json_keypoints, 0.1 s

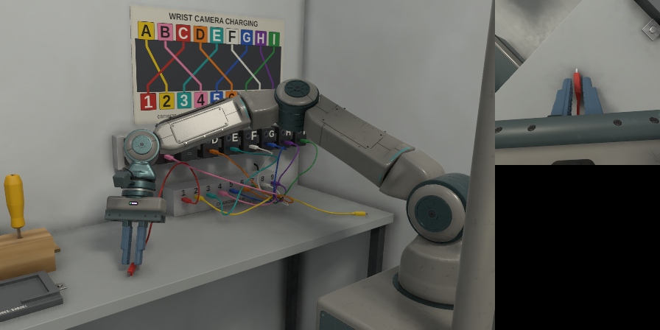R 446 450 29, -31 26 -91, 64 77 0, 14. Camera -347 766 401, 78 -59 -21, -60 -80 2
{"arm": {"points": [483.6, 418.9, 138.6, 435.1, 437.5, 29.1, 456.6, 463.4, 29.2]}}

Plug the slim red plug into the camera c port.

{"arm": {"points": [483.7, 418.9, 130.4, 435.2, 437.7, 20.9, 456.7, 463.6, 21.0]}}
